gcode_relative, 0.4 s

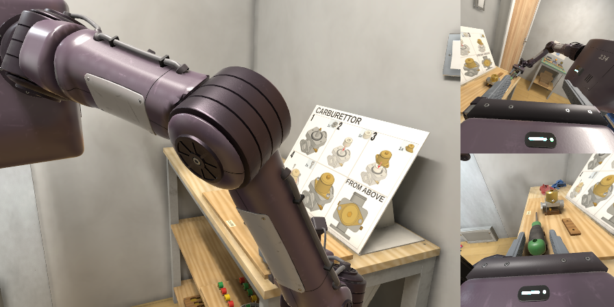R 433 -306 37, 27 94 -21, 96 -28 0, 50. L 391 176 327, -14 -99 -7, -94 11 33, 110. Base. Camera -20 -769 427, 56 78 -28, 81 -58 1

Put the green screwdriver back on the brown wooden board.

T1 G91 G1 X-1.4 Y-10.6 Z41.2 A-6.6 B2.0 C-0.3 S50.1
T2 G91 G1 X0.1 Y-0.3 Z0.0
